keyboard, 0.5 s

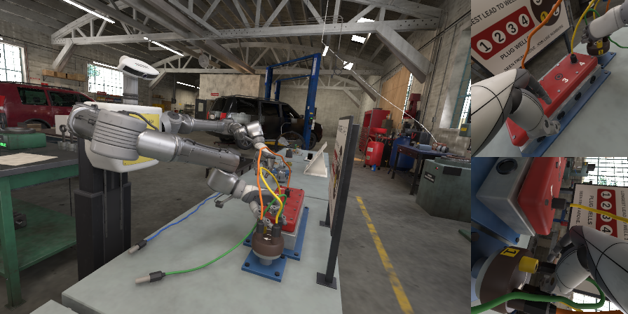R 158 328 675, 55 53 -65, 78 -6 62, 23, tips 14 24 134, 16 78 135, 7 48 79, -11 43 71. L 143 266 1055, -11 98 -14, -73 1 68, 23, tips 14 -23 134, 16 -78 135, 7 -47 80, -11 -44 71. Base. Camera 461, 1 18 98, 100 -8 0

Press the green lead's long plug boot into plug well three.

R> a21 r17 w28 i1 e2 x1 L> d1 w4 j1
